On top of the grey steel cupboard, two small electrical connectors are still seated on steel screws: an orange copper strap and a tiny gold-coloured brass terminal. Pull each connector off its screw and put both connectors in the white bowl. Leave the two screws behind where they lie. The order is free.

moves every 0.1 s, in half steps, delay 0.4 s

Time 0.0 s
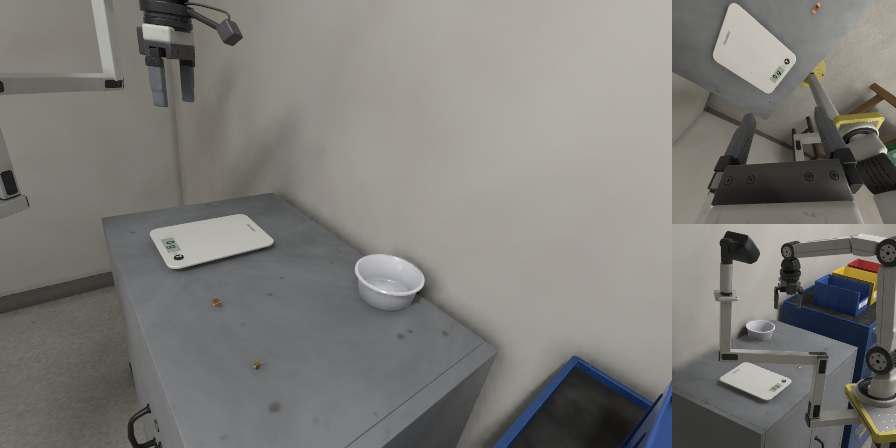C525 R437522392500600500487500401068

hold
R502506497500498500500
R506516492500494500494
R513534482500488500500
R521552473500480500495
R529568466500474500500
R529578462500470500495
R532584459500468500500
R532586459500466500494
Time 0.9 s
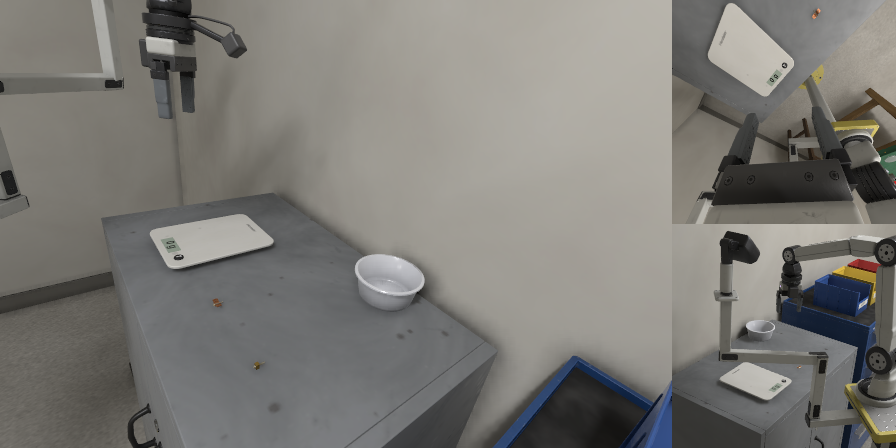C525 R440529388500600500497500400057

R530586460500466500500
R529586462500468500495
R531588463498468499500
R528588464498466499495
R526588467500468500500
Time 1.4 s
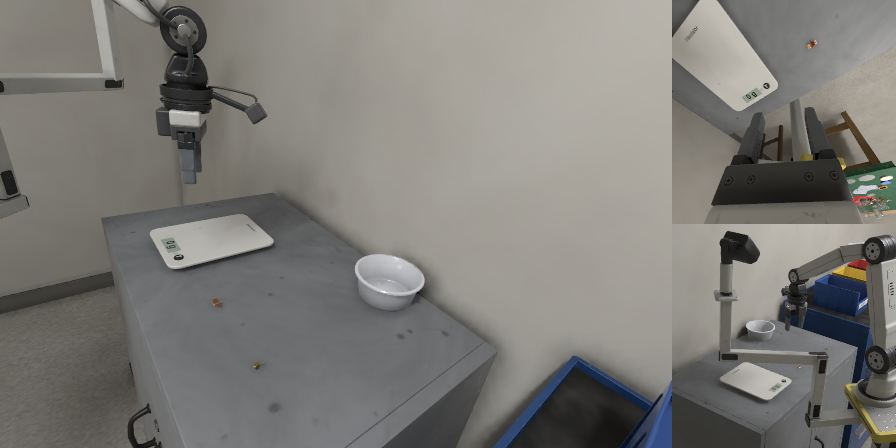C525 R449552378499600500527500404046

R525588468501468498500
R520582475501474498500
R514570480500482500500
R509552487500488500500
R507534493500496500497
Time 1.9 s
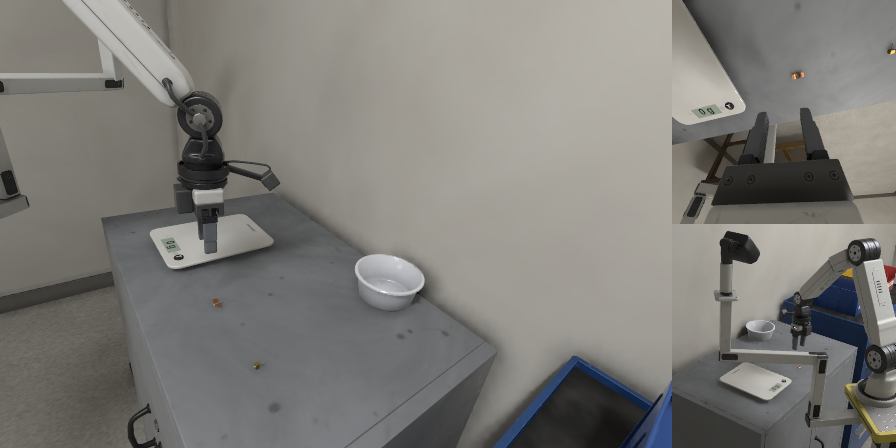C525 R456576368500600500555500416036

R504518498
hold
hold
hold
hold
